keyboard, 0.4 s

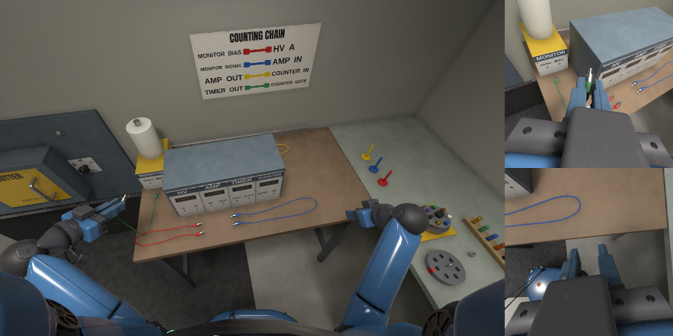R 339 687 342, -14 86 49, 97 1 26, 28. L -405 585 321, 35 47 81, 92 0 -40, 13. Base. Head 0 52. Camera 876, -1 79 62, 100 1 0

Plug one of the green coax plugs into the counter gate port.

L> d3 r69 s64 i10 e1 l5 x13
